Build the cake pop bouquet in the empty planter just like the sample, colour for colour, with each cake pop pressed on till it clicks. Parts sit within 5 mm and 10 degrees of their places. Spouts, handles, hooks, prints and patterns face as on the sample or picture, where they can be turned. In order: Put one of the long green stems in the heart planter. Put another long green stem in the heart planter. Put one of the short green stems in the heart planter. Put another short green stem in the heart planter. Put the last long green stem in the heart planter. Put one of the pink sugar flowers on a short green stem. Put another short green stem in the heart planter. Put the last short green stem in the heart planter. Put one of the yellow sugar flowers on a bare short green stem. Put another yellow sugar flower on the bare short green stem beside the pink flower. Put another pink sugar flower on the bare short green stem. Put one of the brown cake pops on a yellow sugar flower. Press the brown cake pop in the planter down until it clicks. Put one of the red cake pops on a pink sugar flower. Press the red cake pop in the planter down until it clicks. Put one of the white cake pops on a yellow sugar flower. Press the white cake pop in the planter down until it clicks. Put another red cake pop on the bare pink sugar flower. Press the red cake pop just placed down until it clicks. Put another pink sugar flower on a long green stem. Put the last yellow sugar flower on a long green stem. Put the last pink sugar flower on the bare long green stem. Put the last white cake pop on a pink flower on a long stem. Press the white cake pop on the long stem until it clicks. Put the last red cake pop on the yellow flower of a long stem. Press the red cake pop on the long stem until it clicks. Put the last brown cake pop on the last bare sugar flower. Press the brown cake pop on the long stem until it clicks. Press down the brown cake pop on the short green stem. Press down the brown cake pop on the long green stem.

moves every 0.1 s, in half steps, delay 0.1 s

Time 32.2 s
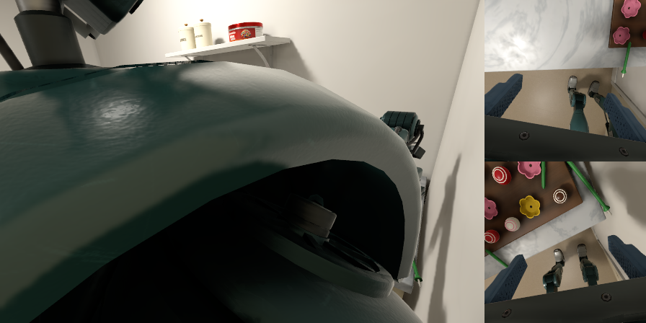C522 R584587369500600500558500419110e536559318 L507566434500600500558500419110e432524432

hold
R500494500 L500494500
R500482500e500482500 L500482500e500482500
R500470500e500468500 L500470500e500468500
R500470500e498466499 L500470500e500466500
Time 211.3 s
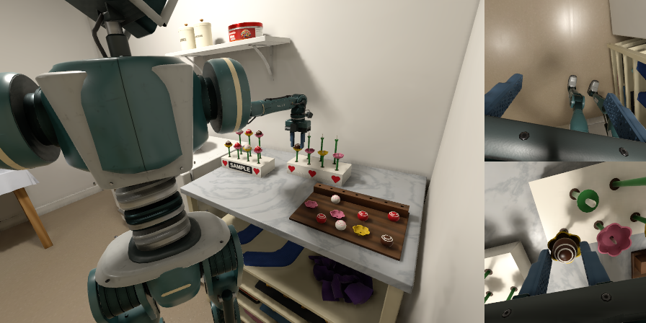C522 R563590511500600500577500436039e497536475 L327559446500600500592500538110e313518374

R500476500
R499478499500502500500
R499486499
hold
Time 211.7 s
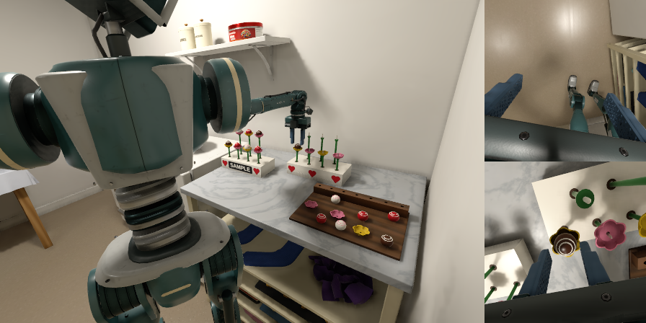C522 R563586511500600500576500435039e497534475 L327559446500600500592500538110e313518374

hold
R500500500500500500474
hold
hold
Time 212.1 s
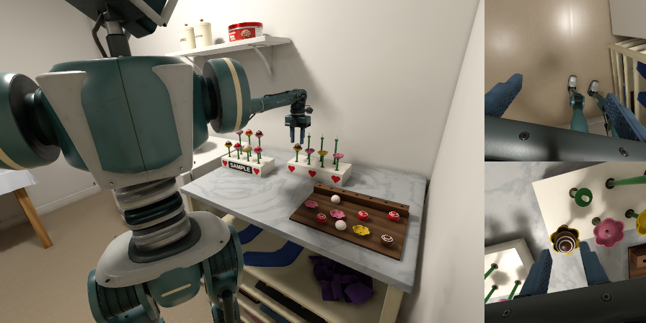C522 R563585511500600500576500435033e497534475 L328559446500600500592500538110e313518374

hold
hold
hold
R500502500
R501508501
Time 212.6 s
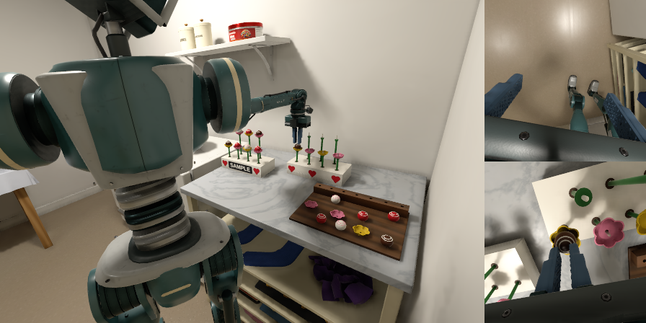C522 R563585511500600500576500435013e497534475 L327559446500600500592500538110e313518374

R501514501
R500518500
R499520499
R497520500
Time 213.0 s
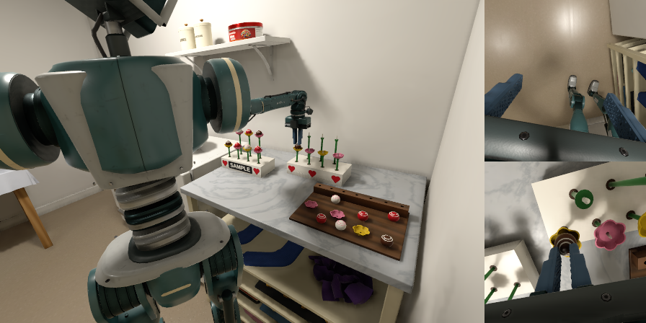C522 R563586511500600500576500435013e497534475 L327559446500600501592500538110e313518374

hold
hold
R499510501
R499504501
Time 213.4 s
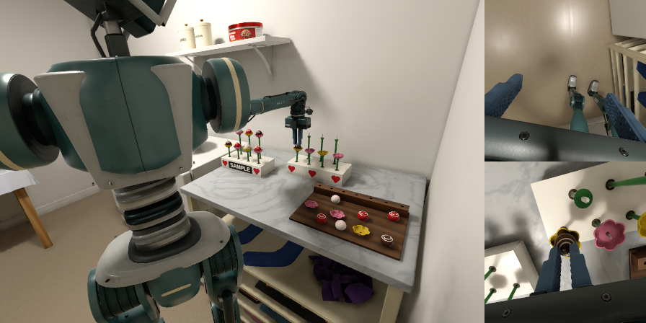C522 R563587511501600501576500435013e497535475 L327559446500600501592500538110e313518374

R499500501
R499496499
R499492499
R500486500
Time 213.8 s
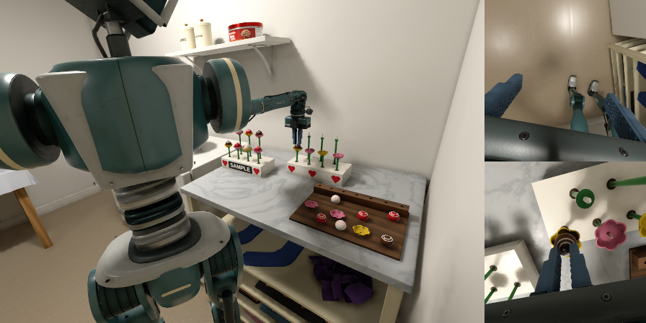C522 R563586511500600500576500435013e497534475 L327559446500600500592500538110e313518374

R500480500
R503478494500500500528
R508484470500498500500
R517494442500496500500
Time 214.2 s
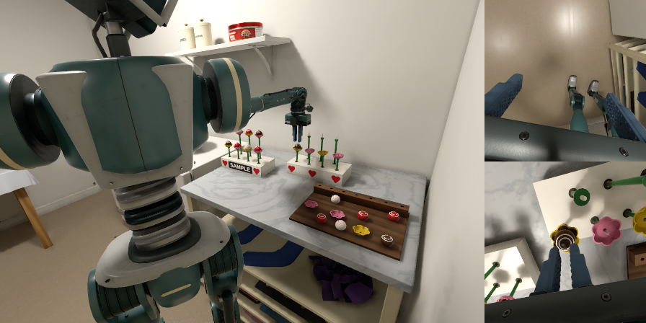C522 R563582510500600500576500435018e497533475 L327559446500600500592500538110e313518374

R526510417500494500500e494520494
R532524397500492500500e502524493
R534532390500492500500
R534532388497492500500
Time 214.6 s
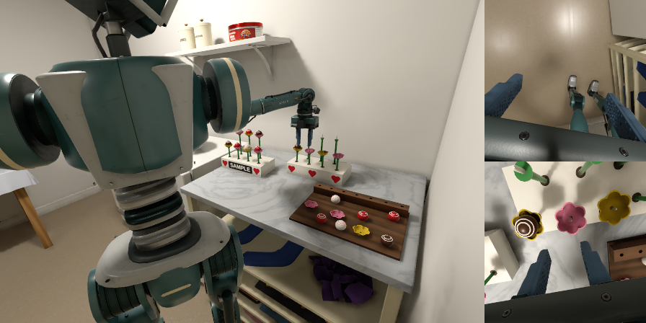C522 R568584493500600501579500438041e496537474 L327559446500600500592500538110e313518374

R534532388497492500500
R535532389500492500500
R534530390500492500500
R534530390500492500500
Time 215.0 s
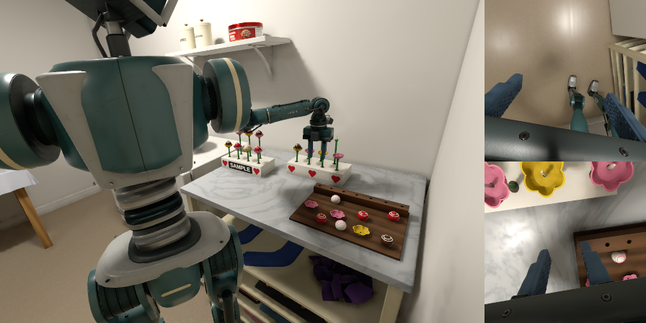C522 R576591469500600500582500443041e501545471 L327559446500600500592500538110e313518374

R534532388500492500500
R534532388497492500500
R534530390497492500500
R534530390500492500500
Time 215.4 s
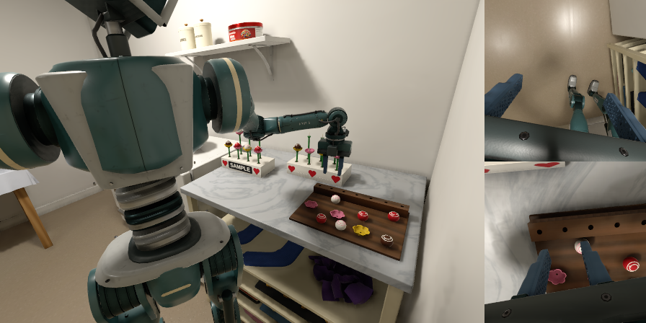C522 R583598444500600500586500449041e512552465 L327559446500600500592500538110e313518374

R534530390500492500500
R534530393500492500500e563516459
R528526407500492500500
R522520424499494499500
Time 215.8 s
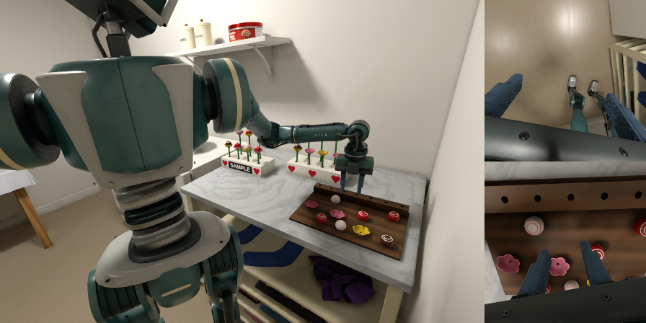C522 R591605420500600501589501454041e526557457 L328559446500600500592500538110e313518374

R517514448
R509508469
R503504486
hold
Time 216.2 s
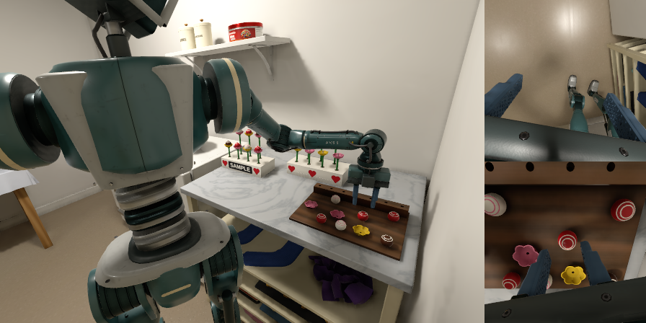C522 R594608408500600500590500457041e533559450 L327559446500600500592500538110e313518374

hold
R500510500500498500500
R503524500
R503538500
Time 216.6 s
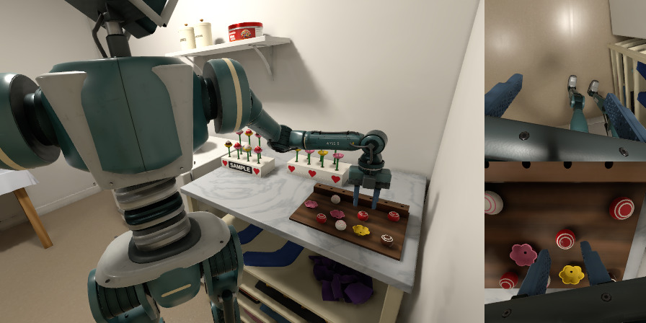C522 R594609407500600500590500457041e533559450 L327559446500600500592500538110e313518374

R501544501500500500497
R499538501
R500526500
R500512500500500500497
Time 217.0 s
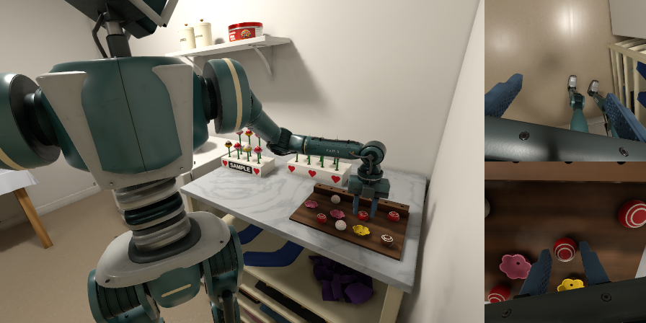C522 R595618407500600500590500457038e532561449 L328559446500600500592500538110e313518374

hold
R500500500500500500497
hold
R500500500500500500497
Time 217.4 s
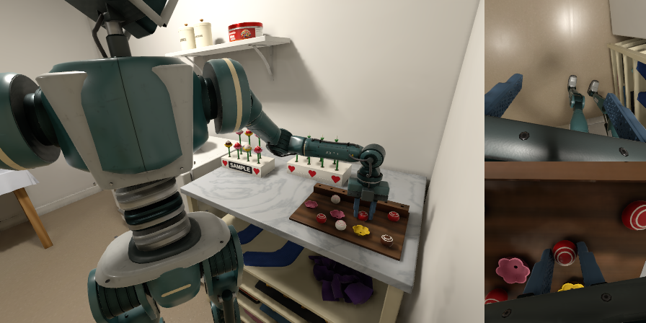C522 R595620407500600500590500457032e532562448 L327559446500600500592500538110e313518374

hold
R500498500500500500497
R500488500
R500474500
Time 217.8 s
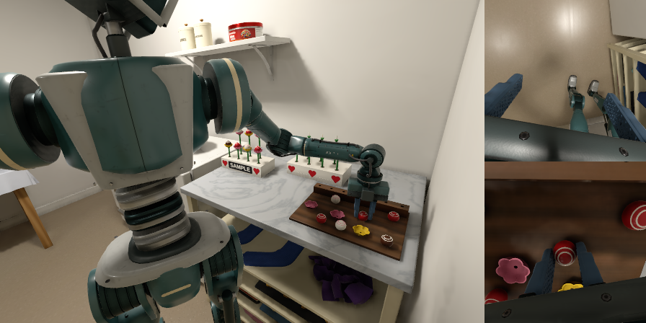C522 R595619407500600500591500457029e532562448 L328559446500600500592500538110e313518374

R498454504500500500497
R498436516
R492434546500504500500
R487442579500508500497
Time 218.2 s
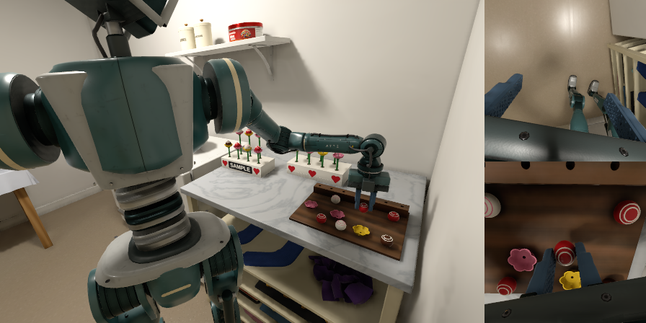C522 R594610409500600500590500457028e532559450 L328559446500600500592500538110e313518374

R482456600500508500500
R480464610501510501500
R480468613501510501500
R480468610500510500500
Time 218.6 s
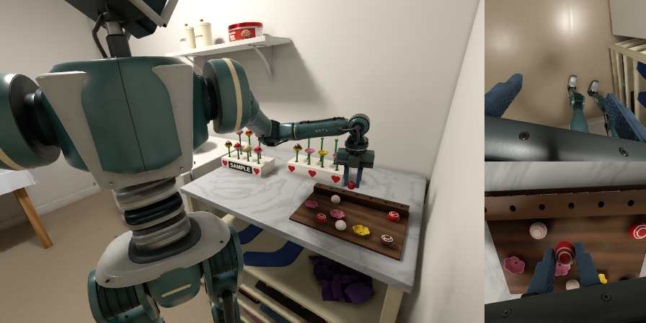C522 R591599429500600500587500451026e523555460 L327559446500600500592500538110e313518374

R480468610500508500497
R480466613500508500500
R480466613501510501500e467462529
R480468610501510501500e473460526
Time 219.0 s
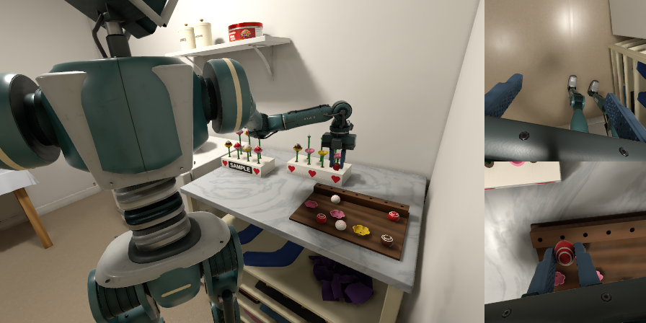C522 R587591454500600499584499446026e513549467 L327559446500600500592500538110e313518374

R482470611500510500500e475464521
R480474613500508500500e481466518
R480480613501508499500
R482484609501508499500
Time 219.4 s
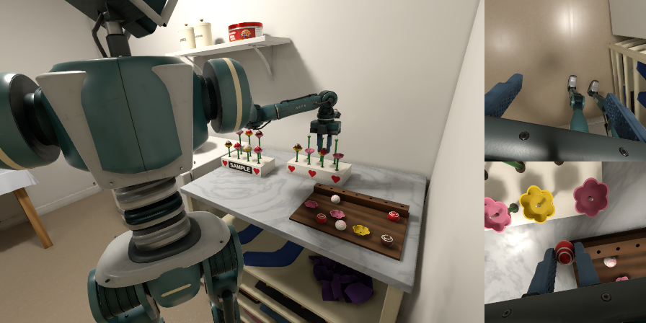C522 R582585478500600499580500440025e508540472 L328559446500600500592500538110e313518374

R484490596501506501500
R485496577501504501500
R492500552
R496500531501502499500
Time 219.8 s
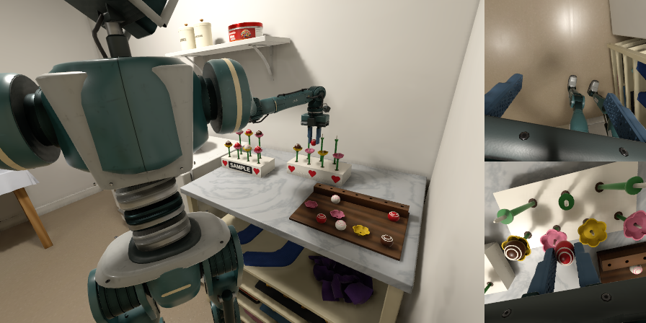C522 R578582500500600499577500436025e509535474 L328559446500600500592500538110e313518374

R497500514
R498500504
hold
hold
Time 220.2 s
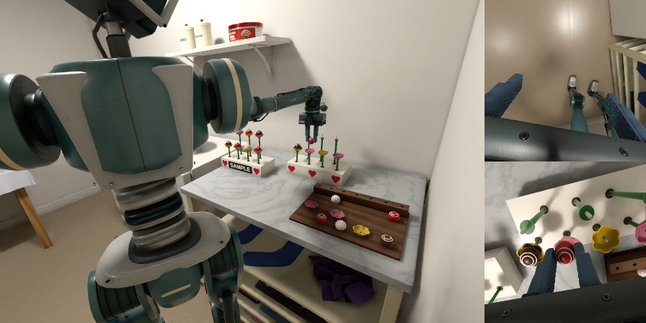C522 R578582504500600500576500435025e509534474 L327559446500600500592500538110e313518374

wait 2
R497502497
R496506493
R495506491501500501500
R495506491
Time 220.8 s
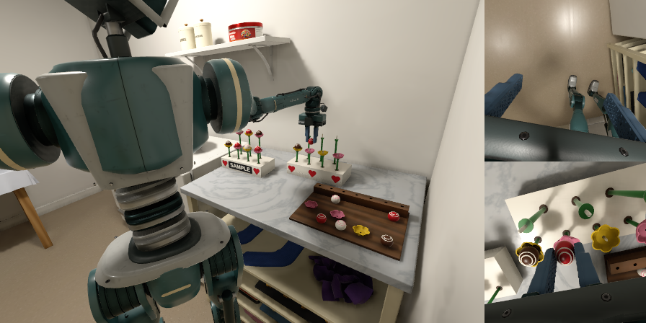C522 R577583503500600500576500435025e508535474 L327559446500600500592500538110e313518374

R495506491
R493506493
R493506493
R495506491
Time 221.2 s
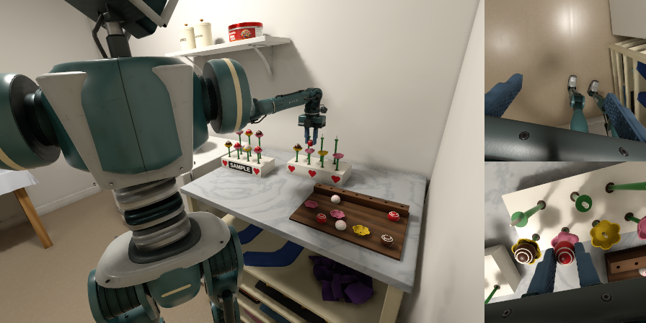C522 R576584501500600501576501435026e506536474 L328559446500600500592500538110e313518374

R497508494500500500507
R499510499500500500507
R500510500
R500510500500500500507
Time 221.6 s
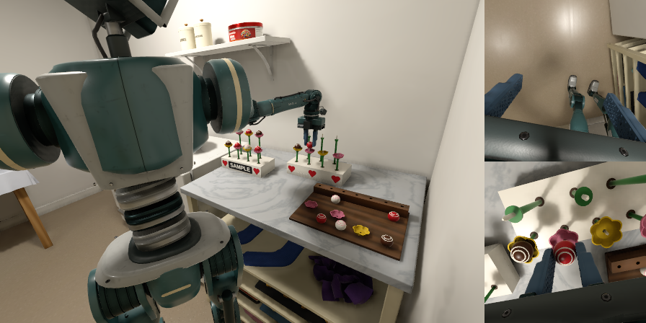C522 R575586500500600501576501435029e505537473 L328559446500600500592500538110e313518374

R500512500
R500512500
R500512500500500500507
R499512501
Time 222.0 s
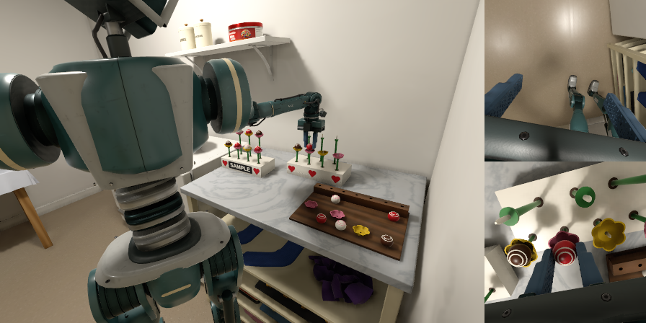C522 R575588500500600501576501435030e505538473 L328559446500600500592500538110e313518374

R499510501
R500510500
R500508500
R500500500
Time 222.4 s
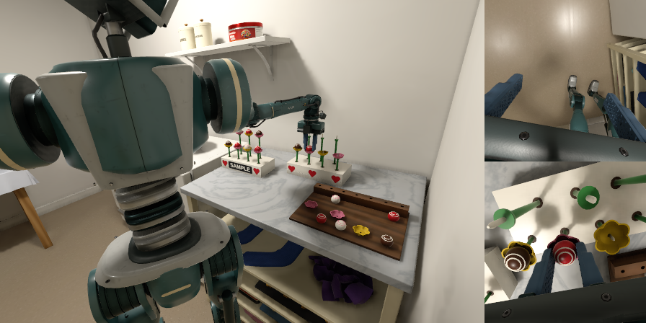C522 R575591500500600501576501435030e505539473 L327559446500600500592500538110e313518374

hold
hold
hold
hold
hold
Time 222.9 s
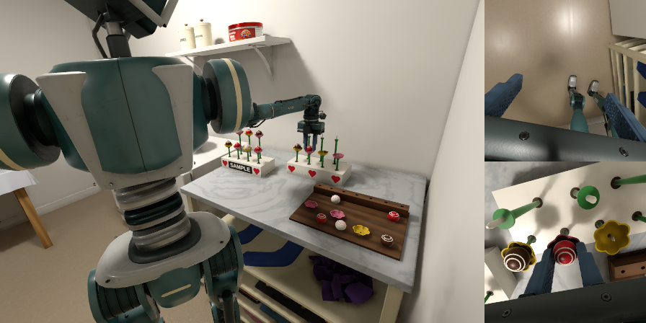C522 R575591500500600501576501435030e505539473 L327559446500600500592500538110e313518374

R500500500500500500510
R500500500500500500509
hold
hold
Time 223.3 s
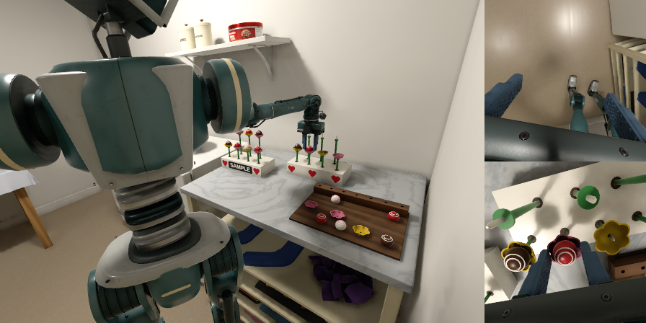C522 R575591500500600501576501435039e505539473 L327559446500600500592500538110e313518374

hold
R500492500
R500482500
R500476500499500499500
R500476500
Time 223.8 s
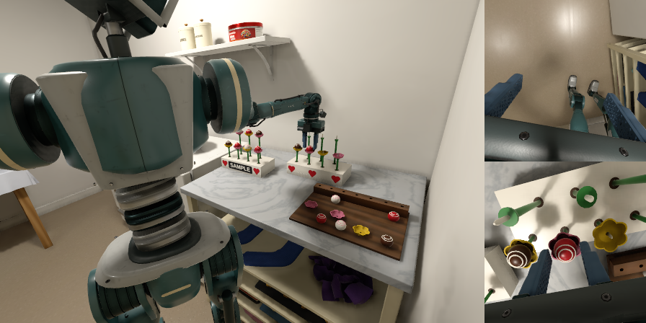C522 R575588500500600501576501435039e505539473 L328559446500600500592500538110e313518374

R501484501
hold
R500500500
R500500500499500501474
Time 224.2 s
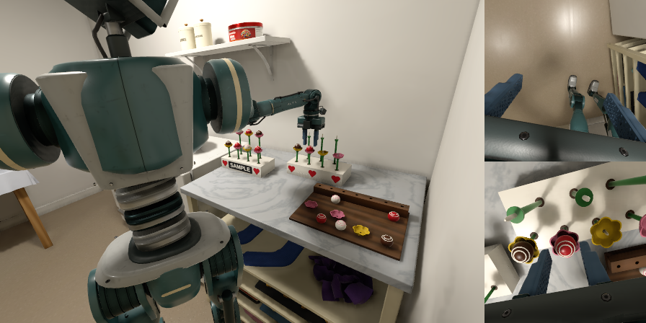C522 R575585500500600500576500435039e505537473 L328559446500600500592500538110e313518374

hold
R500500500
hold
hold
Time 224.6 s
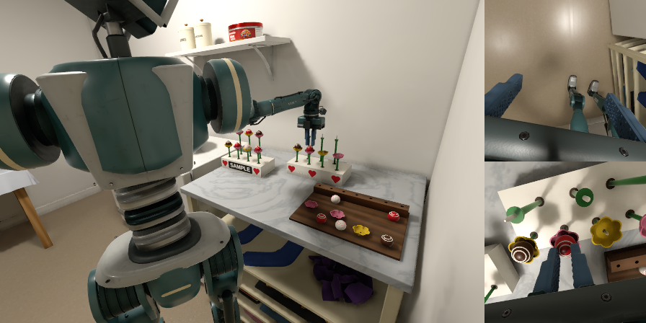C522 R575585500500600499576500435013e506537473 L328559446500600500592500538110e313518374

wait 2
R500506500
R500512500
R500518500
R500520500
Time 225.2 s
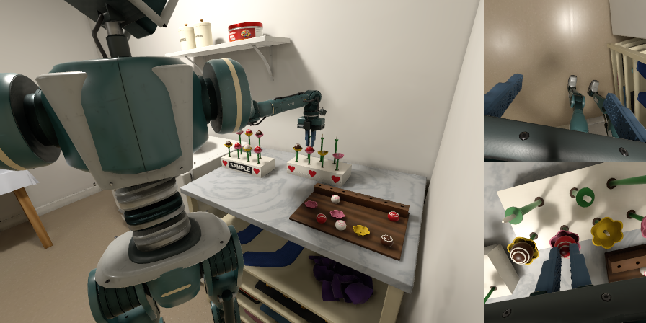C522 R575586500500600500576500435013e506538473 L327559446500600500592500538110e313518374

R499520501
R500520503
hold
hold
hold
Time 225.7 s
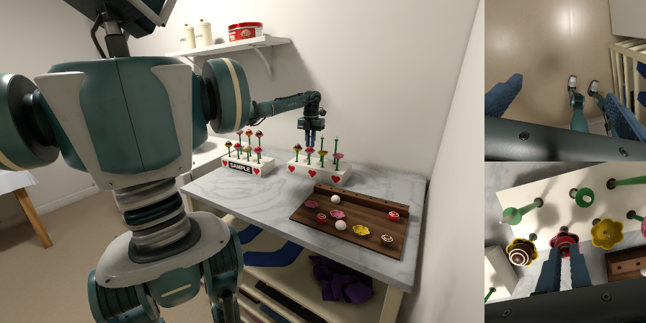C522 R575587500500600500576500435013e506538473 L327559446500600501592500538110e313518374

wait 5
R499512501
R499504501
R499500501
R500498500
R500492500
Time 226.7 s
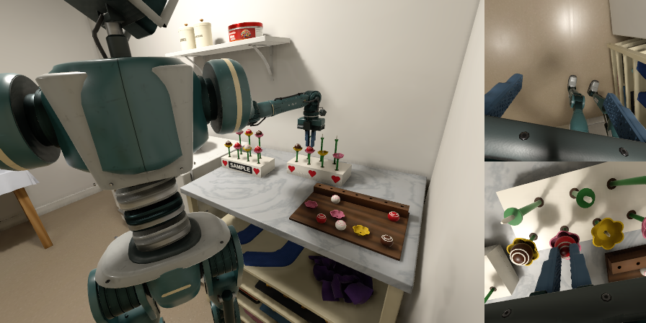C522 R575587500500600500576500435013e506538473 L328559446500600500592500538110e313518374

R500486500
R500480497
R502478493500498500528
R503488472500496500500
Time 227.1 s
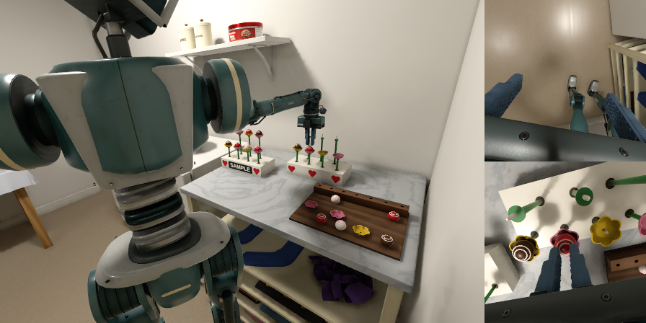C522 R575584500500600499576500435013e506537474 L327559446500600500592500538110e313518374

R507504444500494500500
R509526420500490500500
R511540401500488500500e490538487
R514548393500488500500
